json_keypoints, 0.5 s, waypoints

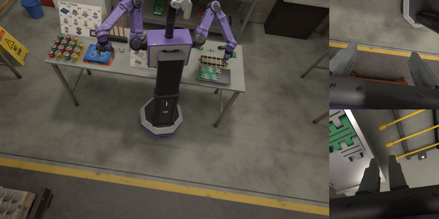R 90 -559 111, 0 0 -100, 90 -44 0, 20. L -8 473 356, 0 0 -100, -29 -96 0, 94. Base. Camera -1177 270 1525, 49 -13 -86, -13 -99 7
{"right": {"points": [90.3, -558.9, 231.3, 72.0, -550.0, 111.3, 108.0, -567.8, 111.3]}, "left": {"points": [-7.5, 473.2, 475.5, -24.3, 418.8, 355.5, 9.2, 527.8, 355.6]}, "base": [0.0, 0.0, 0.000]}

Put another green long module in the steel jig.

{"right": {"points": [295.9, -633.4, 231.0, 284.6, -616.2, 111.1, 305.9, -650.2, 111.0]}, "left": {"points": [-7.4, 472.5, 475.6, -24.3, 418.1, 355.6, 9.3, 527.0, 355.7]}}
